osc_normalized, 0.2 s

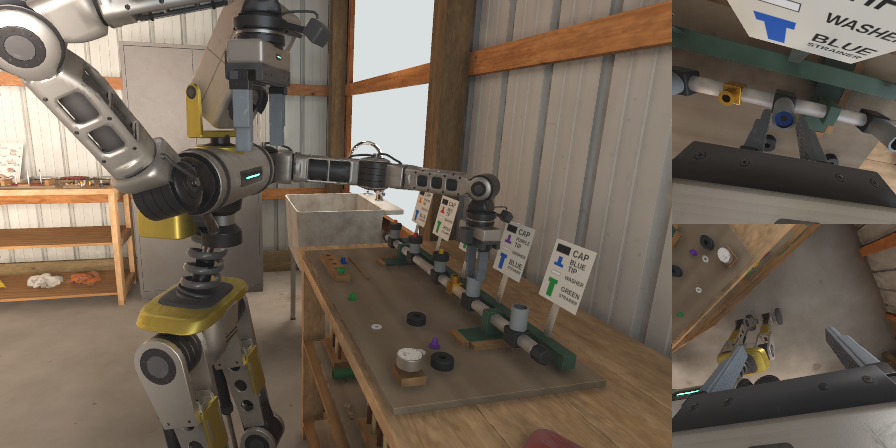R 256 -312 467, 0 0 -100, 0 -100 0, 110. L 610 172 141, 0 0 -100, 42 -91 0, 36. Base. Camera 482 -897 499, -19 95 -23, 98 21 2

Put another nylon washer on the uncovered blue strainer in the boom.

[0.000, 0.000, 0.000, 0.000, 0.000, 0.000, -1.00, -0.033, -0.013, 0.066, 0.000, 0.000, 0.000, 0.35, 0.000, 0.000, 0.000]
